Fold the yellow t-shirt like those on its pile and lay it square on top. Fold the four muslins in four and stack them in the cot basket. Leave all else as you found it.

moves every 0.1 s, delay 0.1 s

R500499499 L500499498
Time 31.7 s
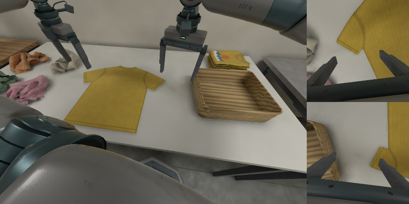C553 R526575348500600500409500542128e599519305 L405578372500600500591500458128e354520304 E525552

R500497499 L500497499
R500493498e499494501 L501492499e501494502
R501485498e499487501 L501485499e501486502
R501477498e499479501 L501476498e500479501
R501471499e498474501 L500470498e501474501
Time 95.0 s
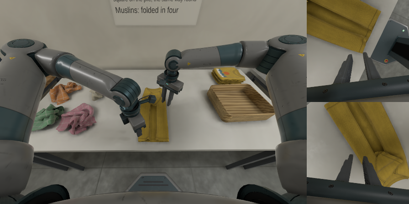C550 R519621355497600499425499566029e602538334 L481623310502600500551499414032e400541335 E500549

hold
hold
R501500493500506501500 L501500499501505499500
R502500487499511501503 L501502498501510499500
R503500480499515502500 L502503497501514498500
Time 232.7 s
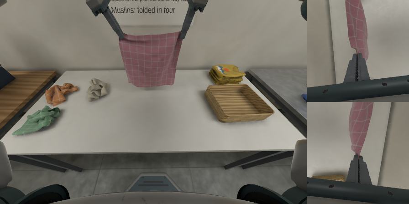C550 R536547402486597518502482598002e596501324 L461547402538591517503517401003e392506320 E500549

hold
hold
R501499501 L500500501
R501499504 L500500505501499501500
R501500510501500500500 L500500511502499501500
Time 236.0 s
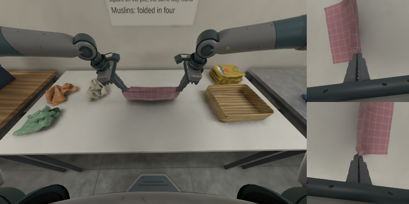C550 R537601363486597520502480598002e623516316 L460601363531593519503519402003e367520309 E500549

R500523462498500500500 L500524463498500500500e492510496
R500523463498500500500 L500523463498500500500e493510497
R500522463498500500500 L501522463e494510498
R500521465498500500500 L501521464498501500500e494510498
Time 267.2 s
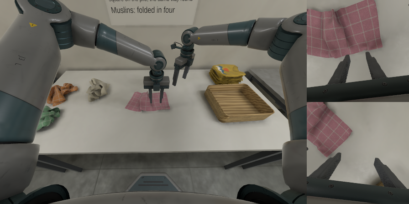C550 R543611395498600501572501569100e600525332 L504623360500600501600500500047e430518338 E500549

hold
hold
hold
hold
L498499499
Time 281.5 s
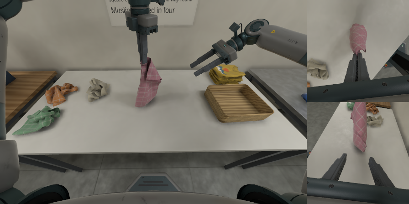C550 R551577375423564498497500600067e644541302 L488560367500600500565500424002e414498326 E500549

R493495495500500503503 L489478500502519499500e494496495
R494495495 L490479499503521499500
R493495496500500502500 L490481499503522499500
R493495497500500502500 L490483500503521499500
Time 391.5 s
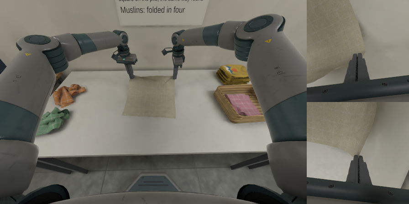C550 R539618413505600504500496600002e578528339 L461618413509600504405508530002e410540338 E500549

R497487478503503500500 L495487482503504500500
R496486473503504500500e519486492 L495486478503505500500
R495487468504504500500 L494487474504506500500
R495489465503504500500 L495489471504507500500
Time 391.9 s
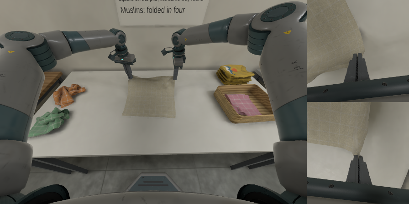C550 R538614406506600507504492600002e584522336 L459614407509599507407506535002e403536335 E500549

R495493463504503500500 L495493468504508500500
R495497462504502500500 L495497467504509500500e473494486
R496500461504501500500 L495500466505509500500e473495485
R496501460504500500500 L496501466505509501500e475495485
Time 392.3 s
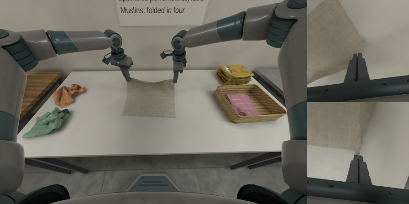C550 R537612395506599512507488599002e591515332 L458612398509599511410504543002e392533330 E500549

R496503460504500500500e516497493 L496503465505508501500e476498485
R496503461504500500500e516502495 L496503465504509501500e478499486
R496505462503500500500 L496505465504509501500e480501487
R497508464503500500500 L497508465504509501500e481501487
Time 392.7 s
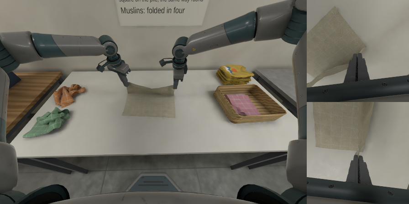C550 R535614381507598518507482598002e596512329 L456613386510598517415499553002e383532325 E500549

R496512464503500500500 L497512465504509502500e483505489
R497516465503500500500 L496516466504510502500e484508490
R497520466503500500500e501509503 L497520467504510502500e485511491
R498523468502500500500e506522506 L497524468504510502500e487512492
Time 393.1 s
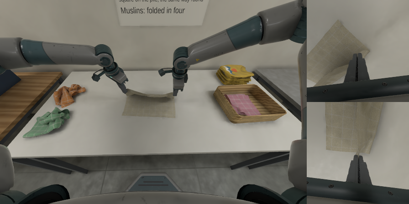C550 R534617370507597521507478597002e599511328 L455617376510597521421495561002e376532320 E500549

R498525470502500500500e505526508 L498525469503509502500
R498526471502500500500 L498525471503509502500
R498526473503500500500 L499526473503509502500
R498527475503500500500 L499526475503508501500
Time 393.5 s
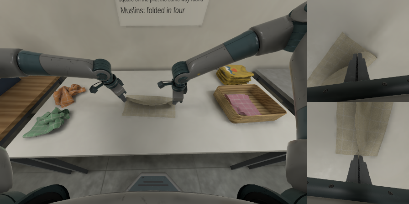C550 R533627359507597524507475597002e600517330 L454627364510596525430490570002e371536317 E500549

R498525480 L498525479503507501500
R499523484 L499523483502506501500
R500519487501500500500 L500519488
R500515491 L500515491500503501500
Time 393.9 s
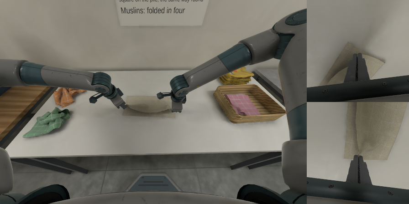C550 R532636352507596526507473596002e599523333 L453635357511596527436486575002e369542316 E500549

R500511493 L500510494500502501500
R500507496e502512502 L500507496
Re503510501
hold
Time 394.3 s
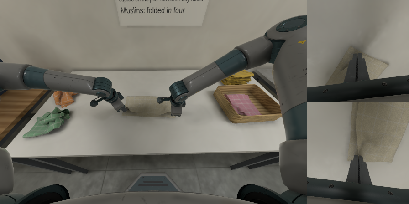C550 R532639350507596527507472596002e598528334 L453639356511596526437486577002e369544316 E500549

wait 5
R501499499
hold
hold
hold
R501500499499500500510 L500499498500500500510
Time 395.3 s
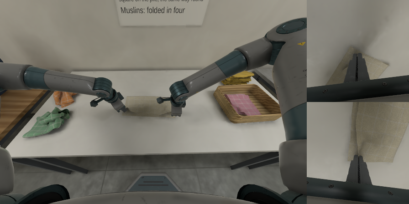C550 R532639350507596527507472596002e599529334 L453639356511596526438486577002e369545316 E500549

R501500497498500500511 L500500496498500500511
R501501495495500500500 L500501494495500501500
R500501493492500501507 L500501494492500501507
R499501493490500501500 L501500493490500501500
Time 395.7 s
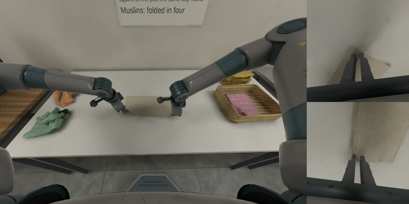C550 R532640350507596526507474596013e599529334 L453640355511596525437487577013e369544316 E500549

R500500494489500501506 L501500493489499500506
R499500493489500501500 L500499493488498500500
R500499494489500501500 L500499493488497501500
R500500493488500501500 L500499494488497501500
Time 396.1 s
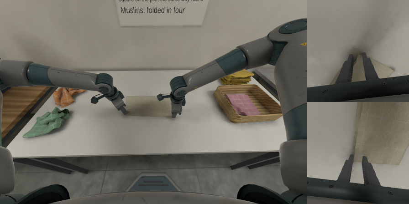C550 R532640348507599514507485599026e600529333 L453640353510599514437495578026e371543318 E500549

R501499493488501501500 L500499493488497501500
R501500493488501501500e500504501 L500499493488497501500e510498508
R500499493489501501500 L500499493489497501500
R499499492489500501500 L500499493489497501500
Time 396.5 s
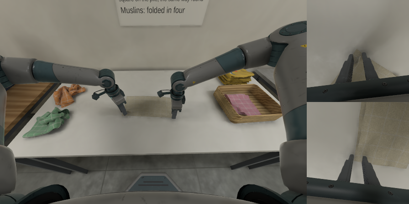C550 R532640345505600498508501600026e601530333 L453640351509600498434507575026e374543320 E500549

R499499491489500501500 L499499491489496501500
R499499490490500501500 L500499490489496502500
R500500490491500501500 L500499489491495502500
R500500491494500501500 L500500491493496502500
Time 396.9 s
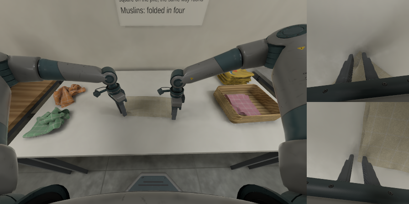C550 R532640343504599485508514599026e601533334 L452640348508599485431516570026e376543322 E500549

R500500493496500500500 L500500492496497501500
R500500495498500500500 L500500495
L500500497499499500500
R500501499 L500501499
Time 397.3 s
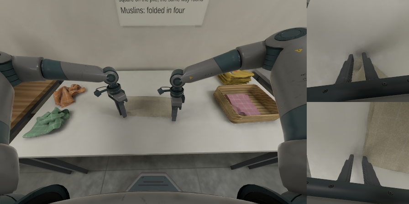C550 R531641340504598479508520598026e601534334 L452640346507598479428519566026e377544323 E500549

hold
hold
hold
hold
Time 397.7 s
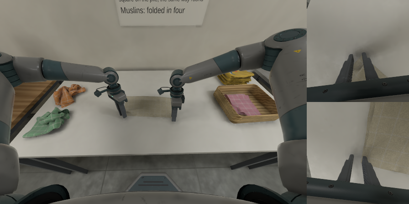C550 R531641340504598479508521597026e601535334 L452641346507597478427520566026e377544323 E500549

R501496499501500500500 L500496499501500500500
R501491500502500500503 L500492500502499500500
R501483501503500500500 L500483501503497500500
R500477502504500501500 L501476502504495501504
R502474502505500504500 L504471504505494501500e501481498
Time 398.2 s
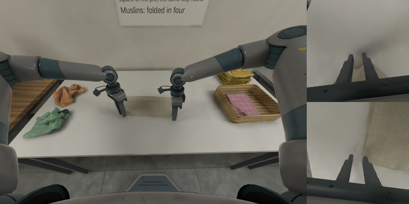C550 R532638341504598481508519598029e602533333 L452638346508598481426518565026e376543322 E500549

R504473503506500509500 L509469508505492502500e505479501
R510475503507500514500 L520468512505491502500e514478507
R514476504507500518500 L531468516506490502504e524479513
R519480503507500520500 L542470520506489502500e535479519
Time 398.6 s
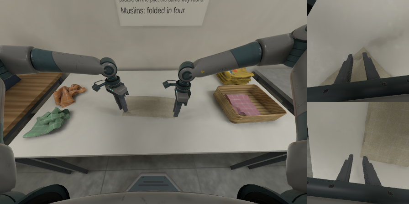C550 R533629342493599488506512599029e611528328 L456628349507599488420513558034e378536322 E500549

R521483503507500520500 L549473521506489502500e543480522
R521486502507500520500 L553478522506489502500e549484524
R520489502506500520500 L554483522506489501503e551487523
R517493501505500519500 L552490521505490501500e550492521
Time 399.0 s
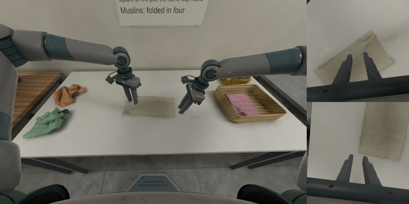C550 R540623344469595497504505600029e631532314 L472619357506600495413507548037e390529329 E500549

R515497501504500518500 L549494520504490501500e550496519
R512499501503500517500 L547498518502490501500e551500518
R512500502502500516503 L546500518501490501500e550503516
R511499502501500516500 L546501517501491501500e552505515
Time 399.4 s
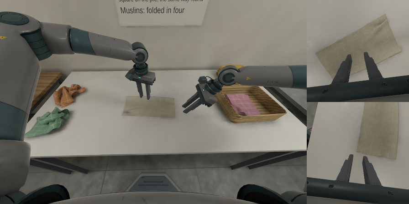C550 R545622344450586501503501600029e646540299 L489617364504600500407504537037e407526335 E500549

R511500502501500516500 L546502517501491501503e553507513
R509501501501500517500 L547503517501491501500e554508511
R509502501501501516500 L547505517500491501504e555511509
R508502501501501516500 L548507517500491501500e557514507
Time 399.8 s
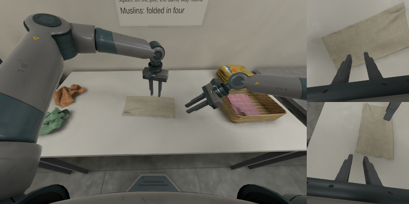C550 R548623345436577501503501600032e653548289 L504618370502600500404502528037e425527340 E500549

R508503501501501515500 L547508516501491501500e556514504
R506503500501500515500 L544509514501492501500e553516502
R505504500501500513500 L539509512501493501500e548516500
R504503500501500511500 L532509510501494500500e540515499
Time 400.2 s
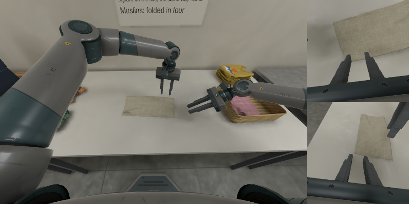C550 R551624346423564503504501600032e656555282 L520621376501600500402501518041e444531342 E500549

R503503500501500508500 L525508508501495500500
R501502499501500506500 L517506505
L511503503501498500500
R499500499500500502500
